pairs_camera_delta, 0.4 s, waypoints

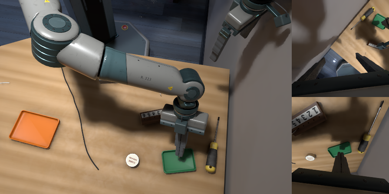R 110 177 757, 0 80 60, 93 22 -30, 1. L 262 -163 728, -1 38 92, -77 58 -25, 128. Camera 1625, 1 -39 -92

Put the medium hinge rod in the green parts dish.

R: position x=+4 y=+14 z=+14 rotation rx=-12.7 ry=-14.6 rz=-7.1 grip=-1 | L: position x=-1 y=+0 z=+0 rotation rx=-0.1 ry=+0.0 rz=+0.0
